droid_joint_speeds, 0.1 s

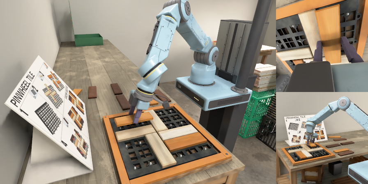R joints -22 50 22 83 -55 48 51, 615 340 931, 32 1 -95, 1 -100 -1, 45. Torso joints 538. Base. Camera 777 847 1304, -29 -85 -44, -95 32 0

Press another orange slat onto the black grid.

[0.01, 0.05, -0.01, -0.06, 0.00, 0.00, -0.03, 0.50, 0.000, 0.000, 0.000, 0.00]
